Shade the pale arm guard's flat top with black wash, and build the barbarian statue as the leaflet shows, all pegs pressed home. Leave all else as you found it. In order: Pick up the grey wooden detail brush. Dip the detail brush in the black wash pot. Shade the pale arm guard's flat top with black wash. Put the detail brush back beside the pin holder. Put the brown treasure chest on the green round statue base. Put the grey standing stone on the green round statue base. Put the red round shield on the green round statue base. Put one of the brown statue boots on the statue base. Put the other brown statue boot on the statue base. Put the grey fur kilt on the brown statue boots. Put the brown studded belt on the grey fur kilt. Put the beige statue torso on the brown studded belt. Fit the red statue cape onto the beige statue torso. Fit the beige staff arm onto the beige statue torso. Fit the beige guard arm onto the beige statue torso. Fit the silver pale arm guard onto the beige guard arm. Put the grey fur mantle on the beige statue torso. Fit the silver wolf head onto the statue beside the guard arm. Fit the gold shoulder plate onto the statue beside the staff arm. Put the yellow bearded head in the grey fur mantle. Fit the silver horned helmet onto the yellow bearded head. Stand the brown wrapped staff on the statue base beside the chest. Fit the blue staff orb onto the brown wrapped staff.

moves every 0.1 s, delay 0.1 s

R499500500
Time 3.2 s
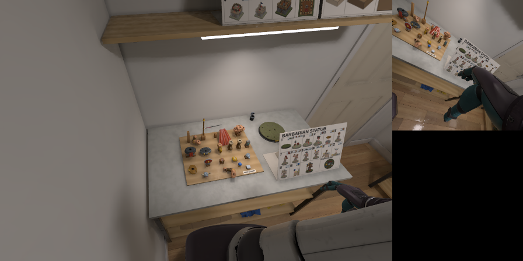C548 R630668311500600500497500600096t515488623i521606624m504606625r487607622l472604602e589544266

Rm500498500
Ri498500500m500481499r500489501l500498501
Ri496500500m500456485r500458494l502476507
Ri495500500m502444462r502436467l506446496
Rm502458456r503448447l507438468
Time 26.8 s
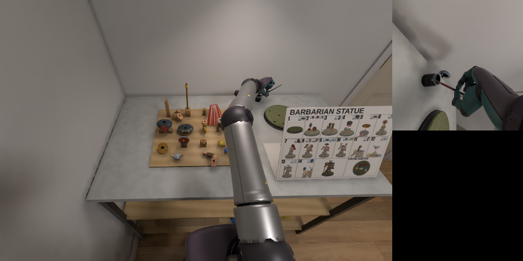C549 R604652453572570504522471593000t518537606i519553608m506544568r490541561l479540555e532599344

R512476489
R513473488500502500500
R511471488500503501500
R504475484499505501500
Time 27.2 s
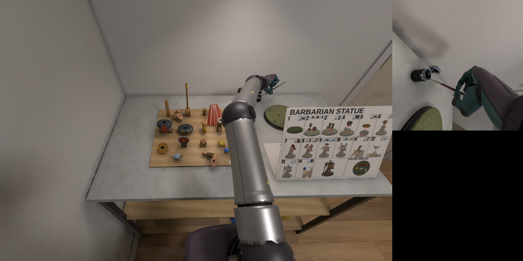C549 R608644450572569504523471593000t518537606i519553608m506544568r490541561l479540555e532592342

R496479477499507502500
R485483466498510502500
R477483456498513503500
R471484447498515504500
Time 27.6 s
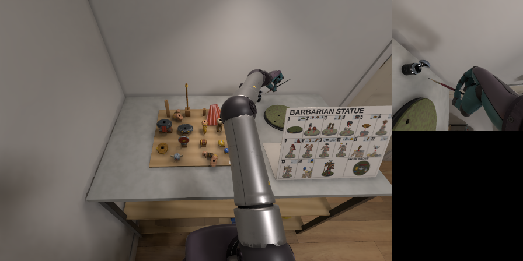C549 R606637442570571497531473591000t518537606i519553608m506544568r490541561l479540555e525583338

R468483442498516504500
R468483439498517504500
R468483438498518504500
R468483438498518505500
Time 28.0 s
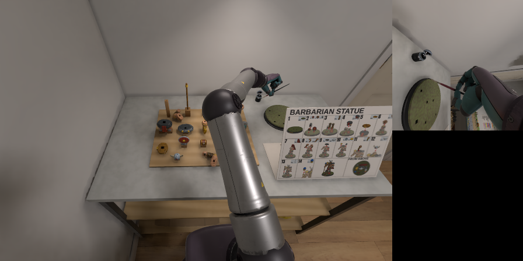C549 R595632423565574484548476584000t518537606i519553608m506544568r490541561l479540555e511572328

R467483438498518505500
R468483438498518505500
R468483438498518505500e482472464
R468483438498517505500
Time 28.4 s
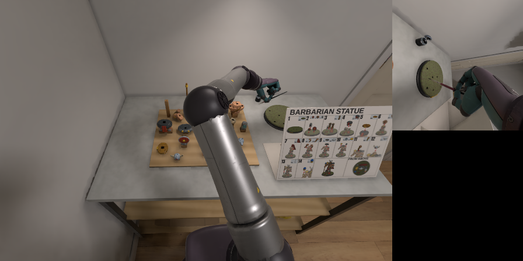C549 R583626399555578469567481572000t518537606i519553608m506544568r490541561l479540555e502563316

R468483438499517505500
R468483438499517505500
R468483438499518505500
R469482438499518505500
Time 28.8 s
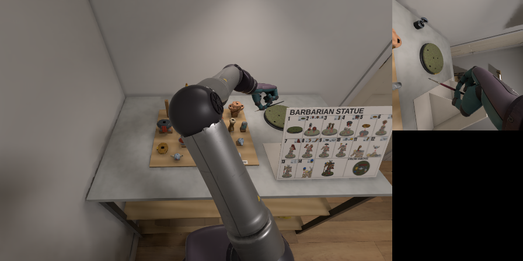C549 R571621379544580459580485558000t518537606i519553608m506544568r490541561l479540555e498554303

R469483438499518505500
R469483437500518505500
R469484437500518505500
R469491437500518505500
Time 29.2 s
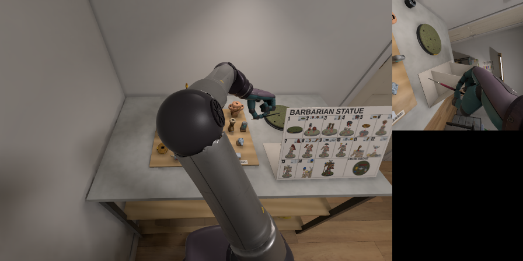C549 R561616361532582453590490543000t518537606i519553608m506544568r490541561l479540555e498546288

R470502440500517505500
R476524451500517504500
R484544464501517504500
R492559480501518504500
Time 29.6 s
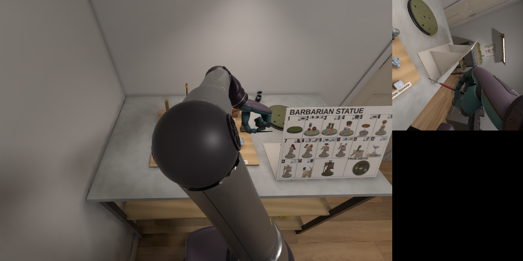C548 R553617347516584449597495522000t518537606i519553608m506544568r490541561l479540555e501539285

R498564490501517504500
R501558496501515504500
R503549498502511504500
R503535499502507503500
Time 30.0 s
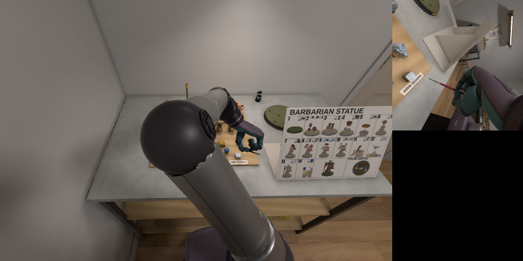C549 R549641339504585448600499505000t518537606i519553608m506544568r490541561l479540555e492551291

R502524499
R501515499
R500509499
R501505499
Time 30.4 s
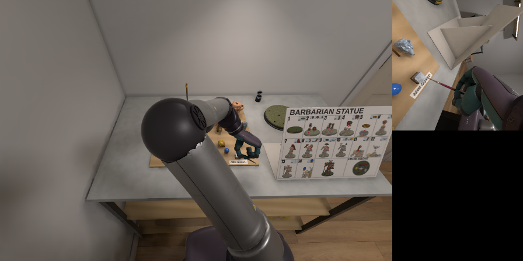C549 R549648339501586449600500501000t518537606i519553608m506544568r490541561l479540555e491553294

hold
hold
hold
R500501501
R500502503
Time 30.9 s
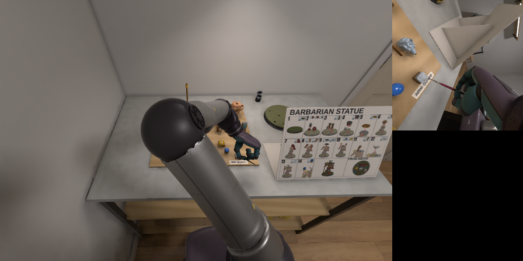C549 R549649339501586449600500502000t518537606i519553608m506544568r490541561l479540555e491554295

R500504504
R500505502
R501505501
R501504500
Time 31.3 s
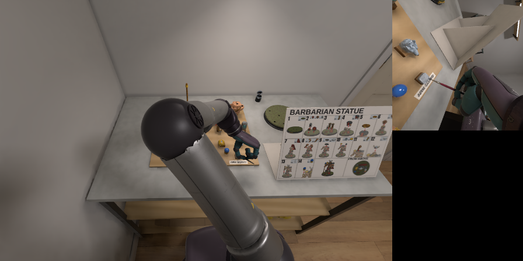C549 R549650340501586449600500501000t518537606i519553608m506544568r490541561l479540555e490555296

hold
hold
hold
R502501495
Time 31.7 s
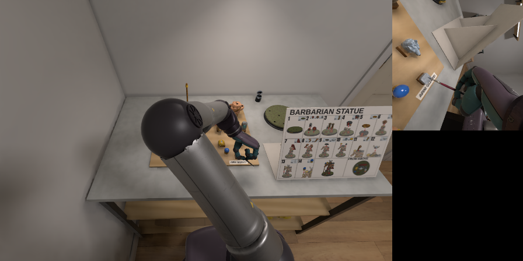C549 R549651340501586449600500501000t518537606i519553608m506544568r490541561l479540555e490555297

R503501492
R503501494
R502500499
R501500506
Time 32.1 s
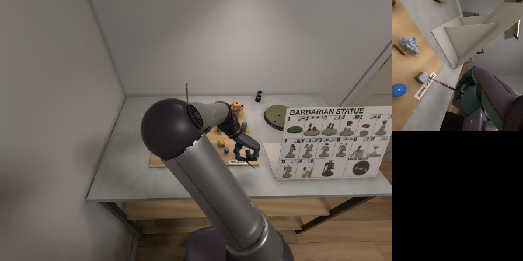C549 R549651338501586449600500502000t517537606i519553608m506544568r490541561l479540555e490555296

R501500509
R501500509
R501500507
R501500502
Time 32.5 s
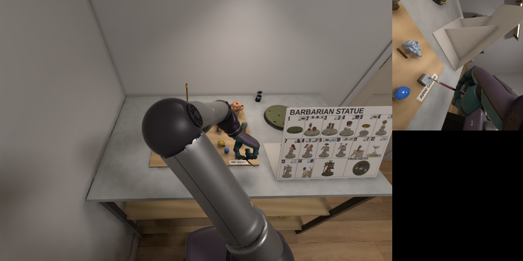C549 R549652341501586449600500502000t517537606i519553608m506544568r490541561l479540555e490556298

R501500497
R501499492
R501499489
R501499489
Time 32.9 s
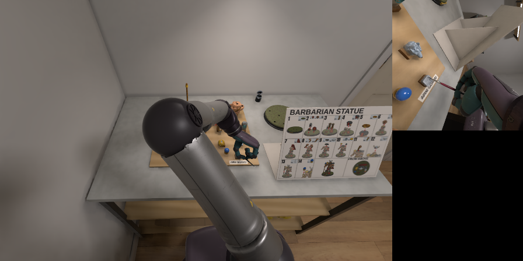C549 R549652341501586449600500502000t517537606i519553608m506544568r490541561l479540555e490556297

R501500491
R501500496
R500500501
R500499506
